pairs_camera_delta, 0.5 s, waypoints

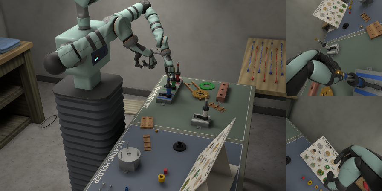R 9 -108 1339, 4 87 49, 94 14 -32, 14, tips 14 21 91, 14 58 92, 5 36 62. L 155 -131 2009, 3 87 49, -48 -42 77, 6, tips 13 -30 105, 20 -49 106, 5 -47 104. Base. Camera 1952, -3 -87 -49

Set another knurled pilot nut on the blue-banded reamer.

R: position x=-1 y=+0 z=+0 grip=+1 thumb thumb_x=+0 thumb_y=-1 thumb_z=+0 index index_x=+0 index_y=+0 index_z=+0 middle middle_x=+0 middle_y=+0 middle_z=+0 | L: position x=+2 y=+0 z=+0 rotation rx=+1.3 ry=+34.8 rz=+19.6 grip=-6 thumb thumb_x=+1 thumb_y=-13 thumb_z=-4 index index_x=-2 index_y=+9 index_z=-3 middle middle_x=+0 middle_y=+3 middle_z=-1 | base forward=+0 left=+0 turn_left=+0.0
